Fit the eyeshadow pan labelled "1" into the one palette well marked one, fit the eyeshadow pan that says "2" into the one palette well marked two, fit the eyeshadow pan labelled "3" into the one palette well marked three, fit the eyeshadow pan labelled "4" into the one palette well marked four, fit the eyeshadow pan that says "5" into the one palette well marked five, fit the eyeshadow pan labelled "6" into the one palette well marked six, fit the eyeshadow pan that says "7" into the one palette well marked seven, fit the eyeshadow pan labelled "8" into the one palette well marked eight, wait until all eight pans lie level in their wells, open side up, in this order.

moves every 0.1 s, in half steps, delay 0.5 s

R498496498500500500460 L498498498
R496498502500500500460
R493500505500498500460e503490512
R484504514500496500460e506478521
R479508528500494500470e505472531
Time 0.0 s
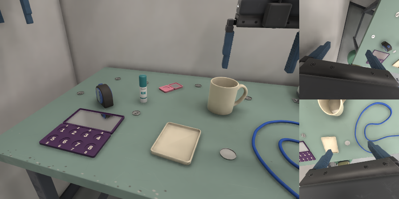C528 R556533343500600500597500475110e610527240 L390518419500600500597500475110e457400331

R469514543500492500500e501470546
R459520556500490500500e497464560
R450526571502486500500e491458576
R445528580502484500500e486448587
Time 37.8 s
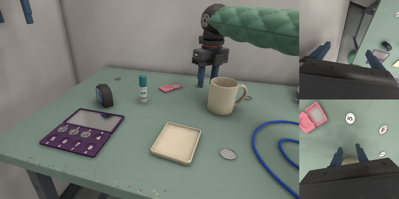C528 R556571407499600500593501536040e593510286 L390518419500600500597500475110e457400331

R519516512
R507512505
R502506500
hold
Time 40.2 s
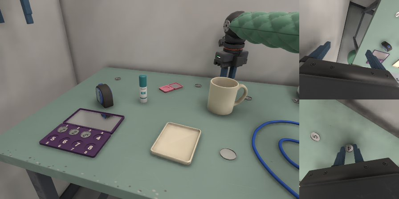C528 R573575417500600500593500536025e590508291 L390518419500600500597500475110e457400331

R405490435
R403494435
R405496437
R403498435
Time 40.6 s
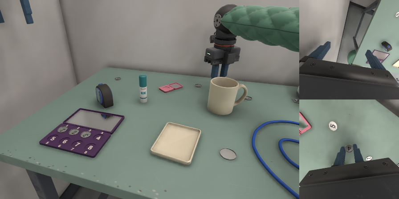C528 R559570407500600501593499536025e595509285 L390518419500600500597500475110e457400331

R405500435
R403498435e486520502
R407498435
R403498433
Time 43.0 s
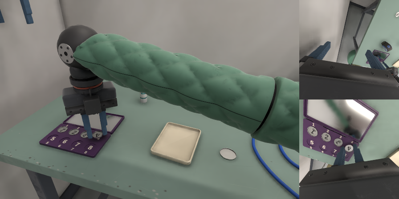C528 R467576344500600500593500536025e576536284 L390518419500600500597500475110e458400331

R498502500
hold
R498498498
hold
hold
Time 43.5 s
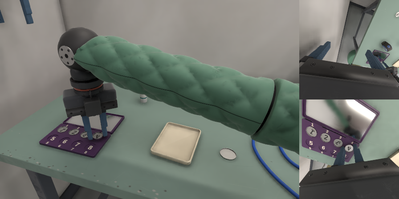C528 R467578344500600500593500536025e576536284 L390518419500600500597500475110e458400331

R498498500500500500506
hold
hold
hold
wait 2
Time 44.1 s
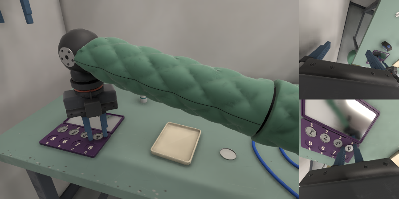C528 R467578344500600500593500536025e576536283 L390518419500600500597500475110e458400331

R500492498500500500509
R500488500
R505482507
R515476514
R527474525
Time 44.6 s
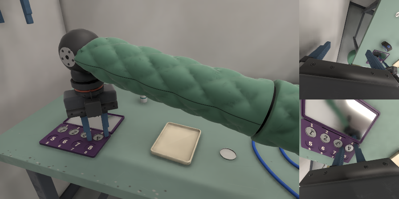C528 R467578344500600500593500536031e576536283 L390518419500600500597500475110e458400331

R538476537
R551478550
R563480562
R573486569e523464507
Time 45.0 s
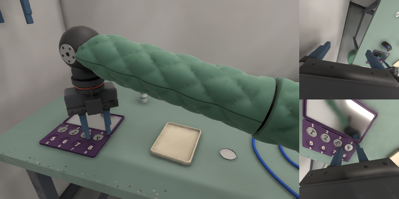C528 R469575345500600500593500536040e577534284 L390518419500600500597500475110e458400331

R572490571
R576490575
R574494571
R578494573
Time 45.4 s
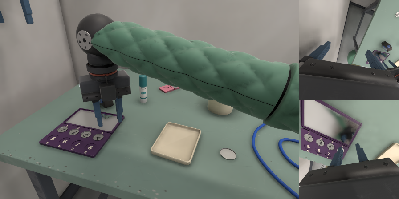C528 R478571355499600500593501536040e582529284 L390518419500600500597500475110e458400331

R574496573
R574496573
R574496573
R574498573e493476525
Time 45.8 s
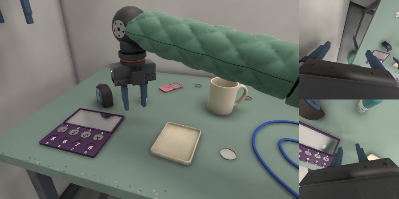C528 R494569370499600500593501536040e587522285 L390518419500600500597500475110e458400331

R572500573
R574500573
R574506571
R574508571
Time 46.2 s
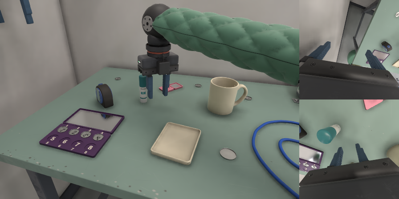C528 R511569387499600499593501536040e588518287 L390518419500600500597500475110e457400331

R571512568
R563518562
R554520553
R542520541
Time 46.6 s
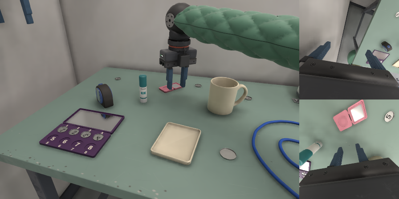C528 R528570403499600499593501536040e587513291 L390518419500600500597500475110e457400331

R529518529
R516516516
R505512507e475498521
R502508500
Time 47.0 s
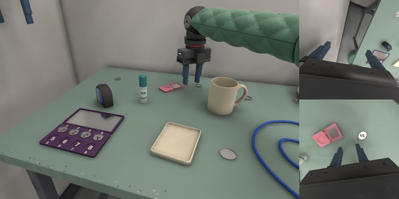C528 R543574417499600499593501536040e582511297 L390518419500600500597500475110e458400330

R498500500
hold
hold
hold
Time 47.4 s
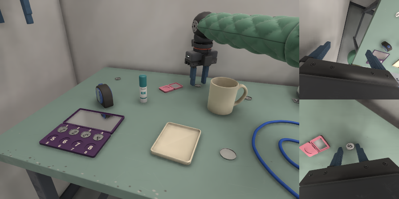C528 R549578423499600500593501536040e579511300 L390518419500600500597500475110e458400330

R498496498500500500482
hold
hold
hold
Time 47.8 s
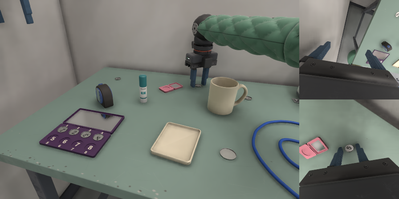C528 R549579423500600500593500536040e579511300 L390518419500600500597500475110e458400330

R498494498
R496490498
R493484493
R485476486
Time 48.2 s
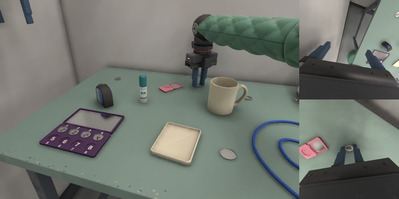C528 R549579423499600500593501536025e579511300 L390518419500600500597500475110e458400330

R476472477
R466470466
R453472452
R438474441
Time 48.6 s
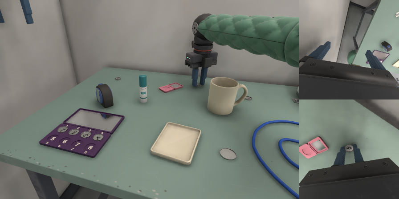C528 R549578423500600500593500536025e580511300 L390518419500600500597500475110e458400330

R427480431
R424484427e506514485
R420488424
R418490424
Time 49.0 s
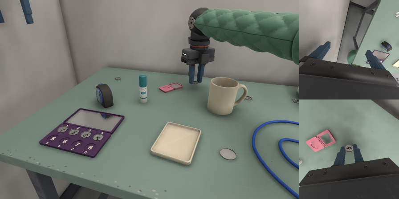C528 R542573416500600500593500536025e584511296 L390518419500600500597500475110e458400330

R416494426
R415494430
R413496430
R411496431
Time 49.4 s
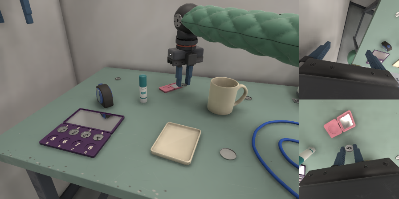C528 R527570401500600500593500536025e588514290 L390518419500600500597500475110e457400331

R411498433e479522508
R409498433e475520511
R412498440
R408500441
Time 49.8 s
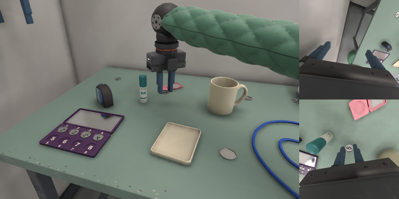C528 R509569386500600500593500536025e587519287 L390518419500600500597500475110e457400331

R408502441
R408502443
R402502444
R403502447
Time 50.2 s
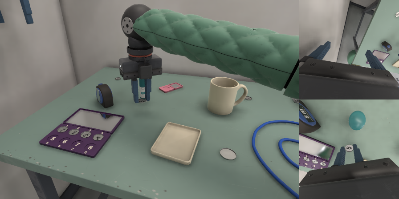C528 R490569372500600500593500536025e583523288 L390518419500600500597500475110e458400331

R403504447
R405504449
R411506454e441522525
R420508459
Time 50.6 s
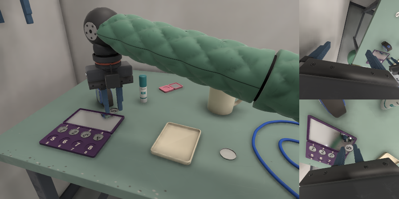C528 R470570360500600500593500536025e574530291 L390518419500600500597500475110e458400331

R435510466
R451514474
R466512482
R481510490
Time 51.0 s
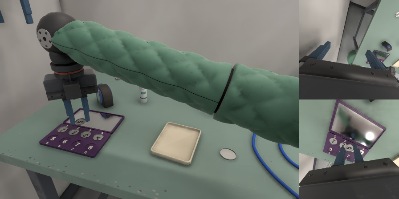C528 R451571349500600500593500536025e562536295 L390518419500600500597500475110e458400331

R491508495
R498506498
R500502498
hold
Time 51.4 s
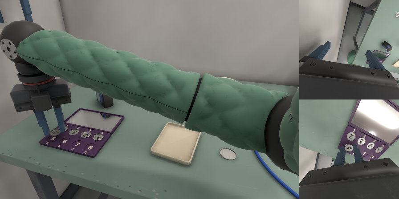C528 R439574344500600500593500536025e554540297 L389518419500600500597500475110e458400331

hold
hold
hold
R500498498
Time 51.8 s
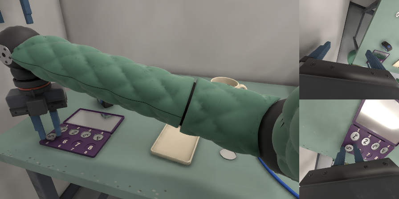C528 R438576343499600500593501536025e553541297 L389518419500600500597500475110e458400331

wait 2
R500498498
hold
R500498498
R500502500
R500506500
R498506500
R498502500
R498500498
hold
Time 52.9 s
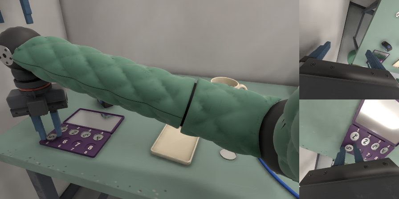C528 R439577344500600500593501536025e553541297 L389518419500600500597500475110e458400331

R500498498
hold
R500496500500500498515
R498496498500500498506
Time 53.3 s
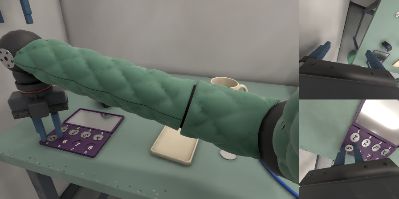C528 R438578344500600500593501536025e553541296 L389518419500600500597500475110e458400331

R498498498
hold
hold
hold
R500492498500500500509
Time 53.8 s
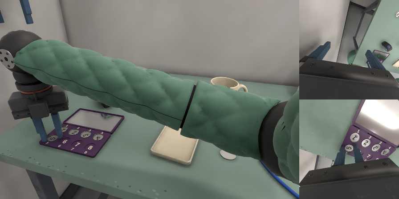C528 R438578344500600500593500536026e553541297 L389518419500600500597500475110e458400331

R500486500
R497482510
R495478524
R493476542
R491474559
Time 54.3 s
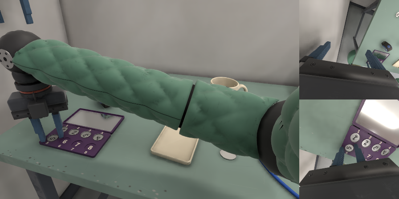C528 R438578344500600500593500536031e553541297 L389518419500600500597500475110e458400331

R489480577
R489484593
R494488604502500500500e465464540
R496492608e463464540
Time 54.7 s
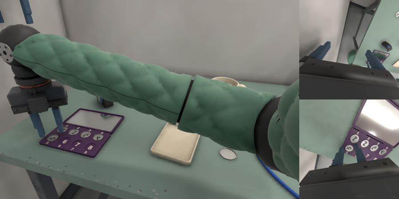C528 R438574348500600500593500536040e551539300 L389518419500600500597500475110e458400331

R501494611e461464540
R508496608
R518492611
R526496608
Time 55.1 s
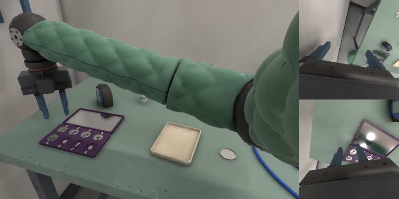C528 R436571365500600499593500536040e544533308 L389518419500600500597500475110e458400331

R534496605
R543496603
R549496598e468460531
R555500597
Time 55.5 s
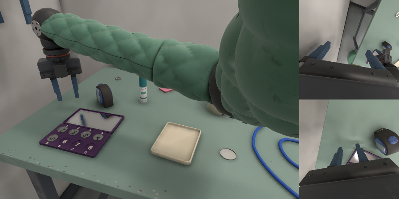C528 R436571389500600499593500536040e536525315 L389518419500600500597500475110e458400331

R562504592
R562510588
R562514577502500500500
R553520564
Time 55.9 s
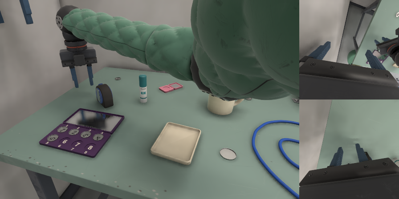C528 R444570412500600499593500536040e530518321 L389518419500600500597500475110e458400330

R545522549
R534520536
R522518521
R511514507
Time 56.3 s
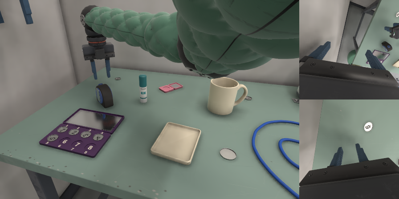C528 R456572432500600499593500536040e524511326 L389518419500600500597500475110e458400330

R504508500
hold
R502498496
hold
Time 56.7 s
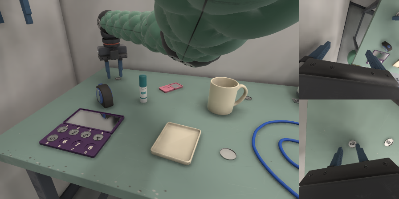C528 R464577443500600499593500536040e519509328 L389518419500600500597500475110e458400330

hold
hold
R500496496500500500482
hold
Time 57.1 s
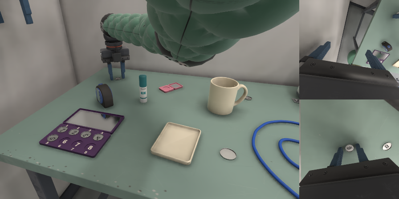C528 R465579443500600500593500536040e518509328 L389518419500600500597500475110e458400330

hold
hold
R500492498
R500488496
R499480492
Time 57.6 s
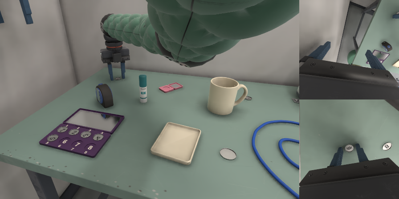C528 R465580443500600500593500536028e518509328 L389518419500600500597500475110e458400330

R498472484e498488504
R495462471
R497454455
R493450441
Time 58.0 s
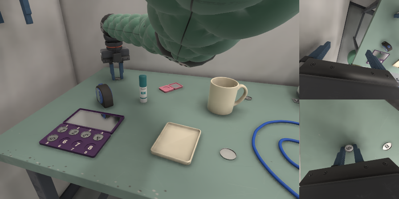C528 R465579443500600500593500536025e518509328 L389518419500600500597500475110e458400330

R488446428
R485448416
R485452406e549514479
R483458403e543514479
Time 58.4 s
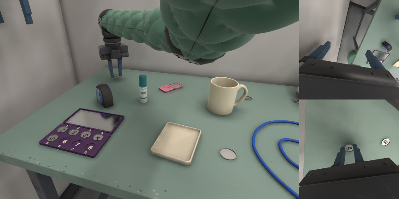C528 R464573439500600500593499536025e526509326 L389518419500600500597500475110e458400330

R481466401e537518476
R481476399e533522476
R482482397
R482490395
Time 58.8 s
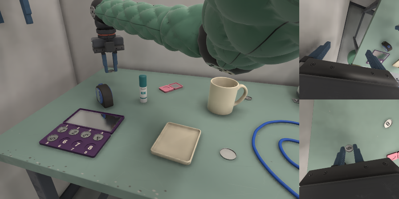C528 R462563423500600501593499536025e540512321 L389518419500600500597500475110e458400330

R480498395
R480506395
R480516397
R482522397
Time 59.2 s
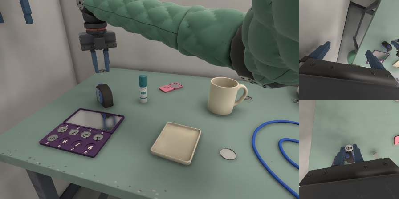C528 R458557403500600501593500536025e550516315 L389518419500600500597500475110e458400330

R481528399e525514477
R481532401e530494485
R483536405e522508480
R482540409e511530473
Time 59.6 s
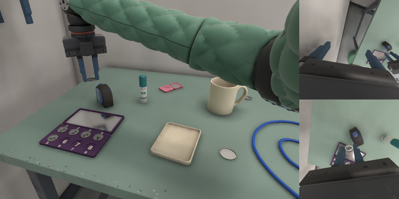C528 R454557381500600501593500536025e556524308 L389518419500600500597500475110e458400331

R485540420e507536471
R487536434e505530474
R490532449
R492526465
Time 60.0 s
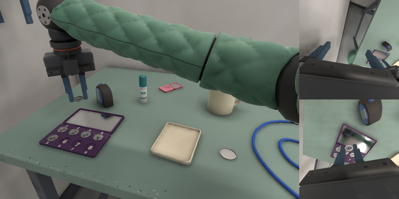C528 R451564360500600501593500536025e562526303 L389518419500600500597500475110e458400331

R494520479
R497512492
R500504498
R500500500
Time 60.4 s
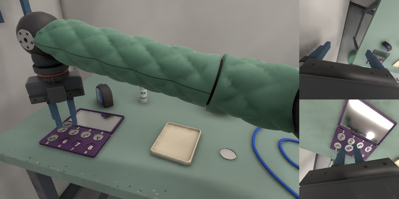C528 R448572344500600500593500536025e563533297 L390518419500600500597500475110e458400331

hold
hold
hold
R498500498
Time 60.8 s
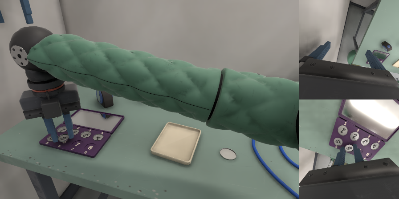C528 R447576341500600500593500536025e563535295 L389518419500600500597500475110e458400331

R498504496
R498506496
R498504498
hold
hold
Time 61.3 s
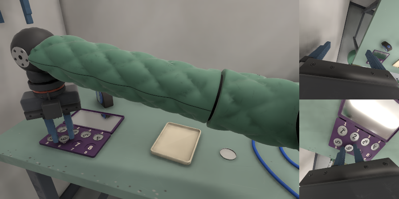C528 R447577341500600500593500536025e563535295 L389518419500600500597500475110e458400331

R500498498
hold
R500498498500500500515
R498498498500500500506
